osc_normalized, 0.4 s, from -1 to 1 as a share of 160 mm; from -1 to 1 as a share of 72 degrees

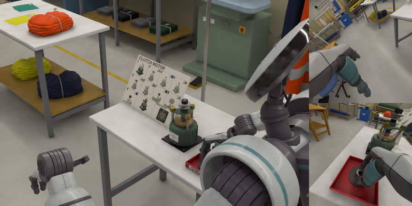R 565 -314 791, -1 34 -94, 100 0 -2, 16, tips 23 33 153, 23 83 155, 9 56 78. L 635 436 1001, 0 0 -100, -100 0 0, 119, tips 21 14 152, 30 -130 154, 6 -130 154. Base. Camera -319 856 1924, 63 -60 -49, -69 -73 0

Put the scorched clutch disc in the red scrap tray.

[-0.001, -0.001, 0.218, 0.000, 0.000, 0.007, 0.45, -0.007, -0.080, 0.000, -0.008, 0.075, 0.000, 0.000, -0.006, 0.044, 0.000, 0.000, 0.000, 0.000, 0.000, 0.000, -1.00, 0.000, 0.000, 0.000, 0.000, 0.000, 0.000, 0.000, 0.000, 0.000, 0.000, 0.000, 0.000]
